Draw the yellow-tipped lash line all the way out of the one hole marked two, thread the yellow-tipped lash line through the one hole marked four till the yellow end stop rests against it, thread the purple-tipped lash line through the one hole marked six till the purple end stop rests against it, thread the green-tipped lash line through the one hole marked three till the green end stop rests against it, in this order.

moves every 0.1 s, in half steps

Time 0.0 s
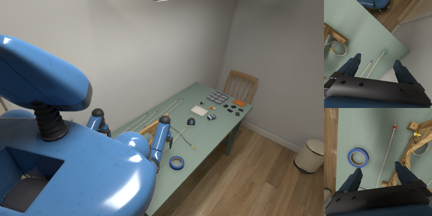C537 R513763485500600500403500523094e493722409 L402763498500600500403500523094e385729424

R500500500500500500460 L500500500500500500460
R499500498501494502460 L506504498504500499460
R496500495504484502460 L514510495510498497460
R496500491508470504500 L525518487519496496460
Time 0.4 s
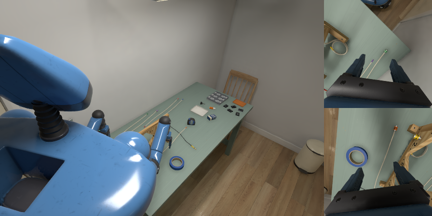C537 R512764484499600502401498514079e493723408 L404765498501600506403500522064e385730421

R496500488512454506460 L537524475526496495465
R495500486515444504465 L550524463525494497500
R491502484517442502500 L560518453519492496500
R491502484517442502500 L567514446515492496500
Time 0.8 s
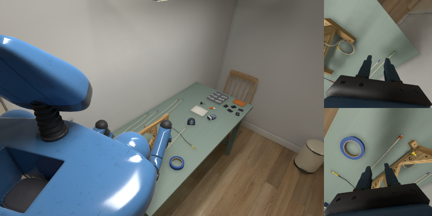C537 R511764481493599512404496473036e493727402 L416770489503597523401499517036e385737407

R492502486518440501500 L567510440512492499500
R492502489520440500500 L572508439510492497500
R492502489522442499500 L575510440510490497500
R492500486522442496500 L576512441512490496500
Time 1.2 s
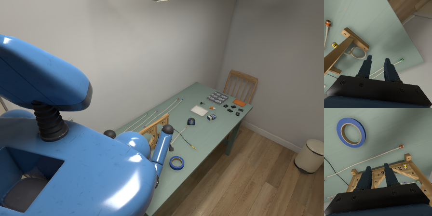C537 R509764479485596522426504433036e493731394 L432772476503595531400499510036e386739396

R492500486522444493500 L578510444514492495500
R492502486524444492500 L580510450514492492500
R492502486524444492500 L582510456513490490500
R492502486526444491500 L587508463513490490500
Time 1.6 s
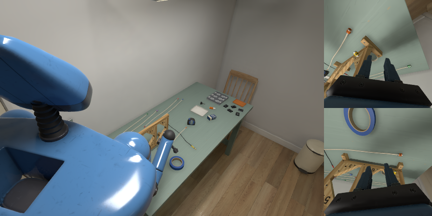C537 R507765475479592532461522411036e492735387 L450774465505591542400504503036e388740391

R492502486527444490500 L589506469512490489500
R492502486528446487500 L588504474510492487500
R492500486529448486500 L586502481508492487500
R492500486530448483500 L575502487504492489500
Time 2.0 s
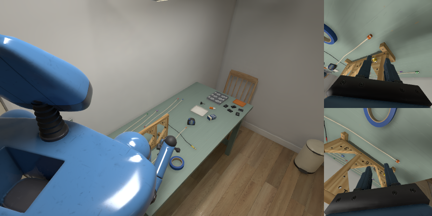C537 R506765473474587541497542409036e490737379 L468775460509587548401512497036e395738391

R492502486530448483500 L566500491503494490500
R490502487531450482500 L551498495503496490500
R490502487533450481500 L532498496
R490500487532452479500 L516498495499498496500
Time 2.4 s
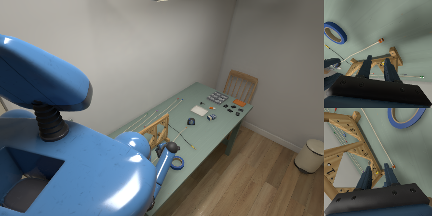C537 R504765469467580551541560432036e488739372 L479775459512586550402518493036e402736393

R492500486532456479500 L505496496496500498500
R494500489528464481500 L500496497
R494502492520474487500 L500496500498500501500
R496502495511484492500 L500498500498500501500
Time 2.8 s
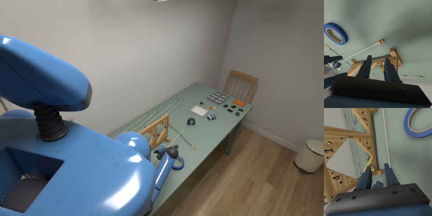C537 R502766467464574556563564456036e486740366 L480774458512587548402518493036e402736394

hold
hold
hold
R500498500 L499498498
B498498503
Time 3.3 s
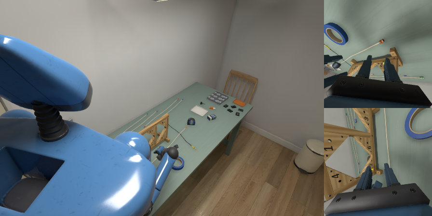C537 R502766467464574556564564457036e486741366 L480774458512587548402518493036e403736394

B496494509
B493490515
B491487521
B488483527
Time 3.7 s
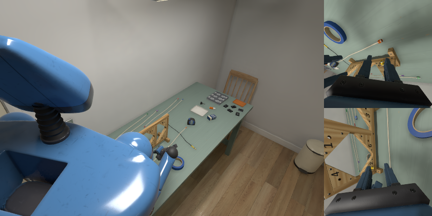C537 R500766467461574555566564460036e488741365 L478774457510587548402518489036e404736389

B486480532
B484477537
B482473542
L500500500 B480470546
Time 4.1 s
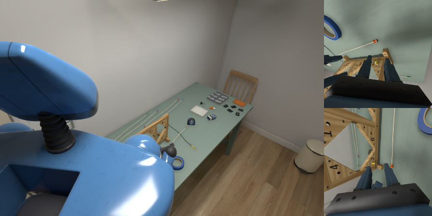C537 R495766466456574551569564467036e494741364 L474774454506587549404518480036e408736378

B479468550
B477465554
B476463557
B475461560
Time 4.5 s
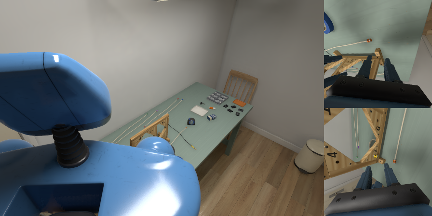C537 R488766464449574543574564478036e504741362 L469774449498587550408518465036e416736362

B474460562
B473459564
B473458565
B473457566
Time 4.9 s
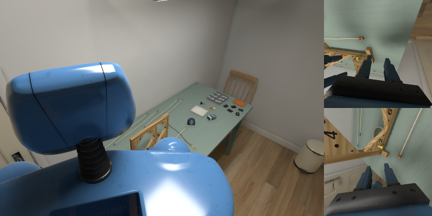C537 R479765459441574531577564494036e515741363 L463774440487587548418518446036e428736346

B473458566
B473458565
B473459563
B474460562
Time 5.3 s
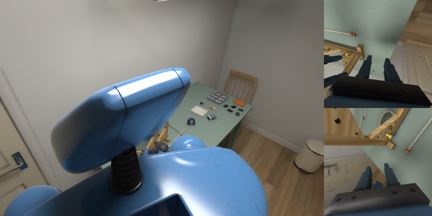C537 R472765453435574519576564510036e526741366 L460774431478587544430518430036e445736331

B475462560
B476463557
B477465554
B479467551
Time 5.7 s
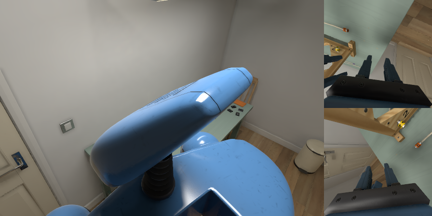C537 R466765446433574507573564523036e535741370 L459774423470587540444518419036e461736322

B480470546
B482474542
B484477537
B486480532
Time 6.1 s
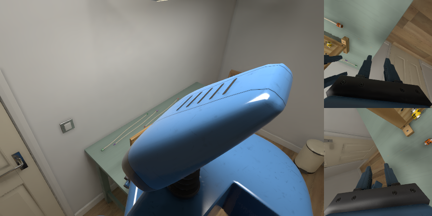C537 R463765441433574499570564532036e541741374 L459774417466587536454518413036e474736317

B488483526
B491487521
B493491515
B496495509
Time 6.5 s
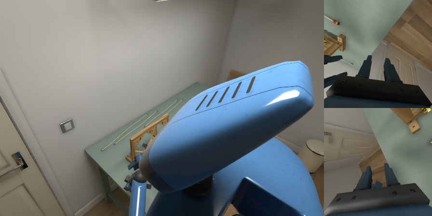C537 R462766438433574494567564537036e544741376 L459774413463587533461518410036e481736315

B499497503
B501493496
B501484487
B502473479
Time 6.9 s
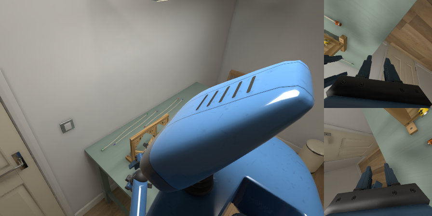C537 R464765440433574495568563537036e547741379 L461774416464587534460518410036e483736318

B502463472
B503455467
B503450463
B503447460
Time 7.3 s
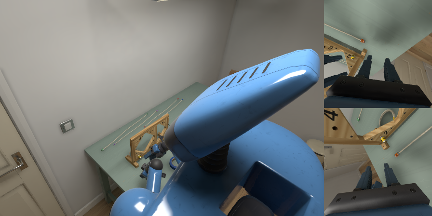C537 R490766462433574501571564530036e565741392 L485775438467587537451518414036e496736338

B502447460
B503449461
B503453464
B503459469
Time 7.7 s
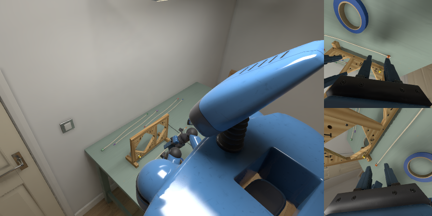C537 R522766484433574509574564521036e588741405 L514774461471587540442517421036e513736360

B502467475
B501476482
B501487490
hold
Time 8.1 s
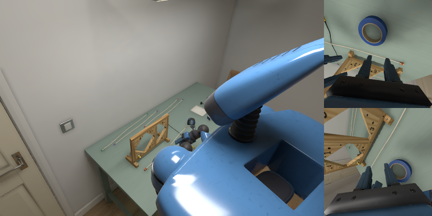C537 R540766493434574512575564517036e601741411 L530775470473587542437517424036e523736369

hold
hold
hold
hold
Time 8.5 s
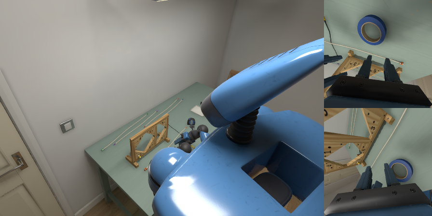C537 R538765492434574513575564517036e600741411 L529774469474587542437518424036e523736369

hold
hold
hold
hold
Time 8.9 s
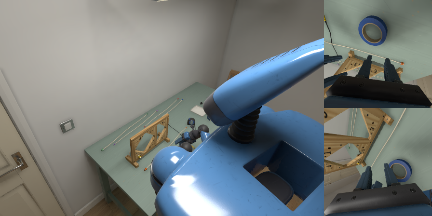C537 R539766493434574513575564517036e600741411 L530775470474587542437518424036e523736369

R487500500503500500500 L486500501
R472500503506500501500 L470502503500500503500
R446502505508498501500 L445504503496502505500
R422502506513498500500 L421506504495502506500
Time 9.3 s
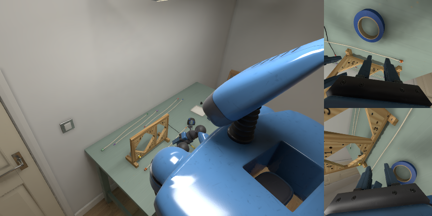C537 R532766493433573515575564520036e599740411 L522775470472587541436515424036e521736369

R402502506517498500500 L396508505494502509500
R390502507517498500500 L382510505494502509500
R396500508517498500500 L380510507494502509500
R412500506516498501500 L383508507496502511500
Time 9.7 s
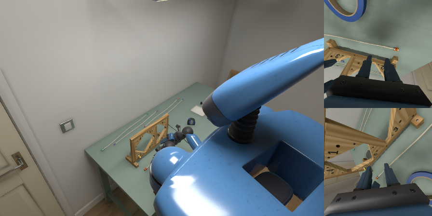C537 R513766494434572522574561527036e593739416 L501777471468587538435509425036e515736370

R439500505511500502500 L395506506494502509500
R465500503506500501500 L409506505494502509500
R486498501503500500500 L435504503
R494498499 L461500501498500504500
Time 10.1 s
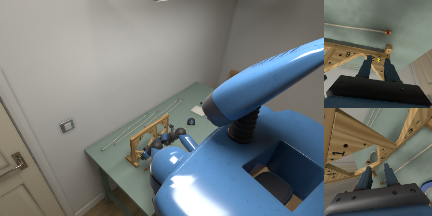C537 R501767495433570526574559532036e589738418 L478779473463586535433501426036e510735373

L484500499
L497498500
hold
hold
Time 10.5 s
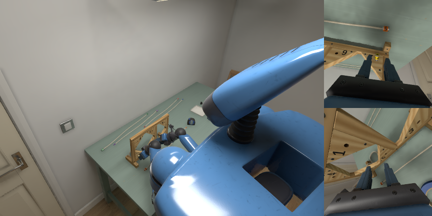C537 R500767495433570527574559532036e589738417 L476779473462586535433500426036e509735373

L500500500
hold
L498504501
L495512506
L490522510
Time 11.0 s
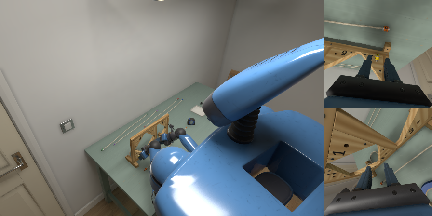C537 R500767495433570527574559532036e589738417 L475780473462586535433500426036e509734374

L488528511
L487530512
L485530514
L487528512501500502500
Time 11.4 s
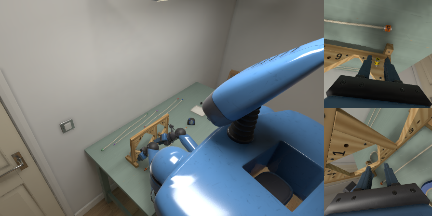C537 R500767495433570527574559532036e589738417 L472787476462586534433500426036e508733377

L490522510
L494514505
L497506502
hold
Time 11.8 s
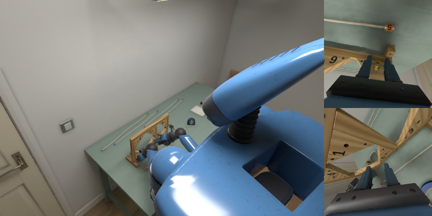C537 R500767495433570527574559532036e589738417 L471791478461585535433500426036e507732379

hold
L502498499500500500464
hold
L500500500
hold
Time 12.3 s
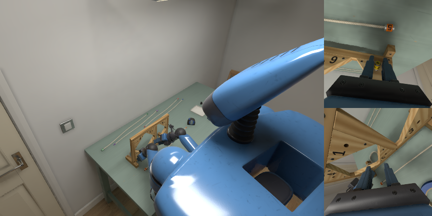C537 R500767495433570527574559532036e589738417 L471791478461585535433500426018e507732379

hold
hold
hold
hold
L510496493
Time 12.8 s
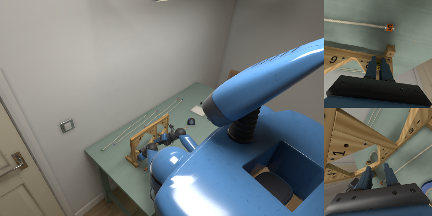C537 R500767495433570527574559532036e589738417 L471790478461585535433500426014e507732379

L518494484
L524492472499502498500
R502498499 L528490464498502497500
L533488453496504495500
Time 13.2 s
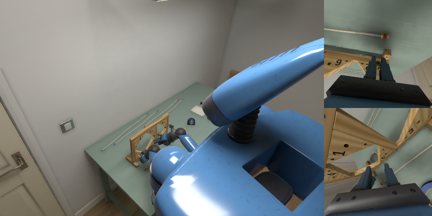C537 R500767495433570526574559532036e589738417 L477788471463586534432500427014e509735373

L534484445495508494500
L536482434493510490500
R499500498502500499500 L538482424490512487500
R491502492506498498500 L539480419492514486500
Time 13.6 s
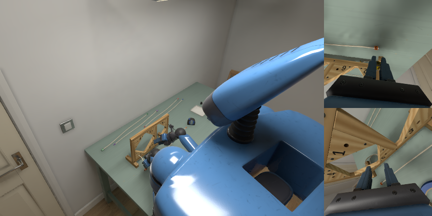C537 R500767495433570527574558533036e589738417 L485784456473591533426502433014e511739360

R481506484511496494500 L539480419492514486500
R461512471523494488500 L539480419492514486500
R441518457533490481500 L539480419492514486500
R422526446541486475500 L539480419492514486500
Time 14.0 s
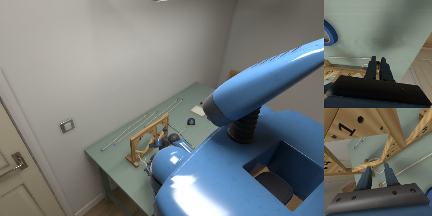C537 R490770487439571537577542548036e586738414 L494780438486594530420507441014e513741345

R411528441547484470500 L539480419494514485500
R412526446545486469500 L539482419494514485500
R423524457535488474500 L538482420494514485500
R451532474522492483500 L536482424495512486500
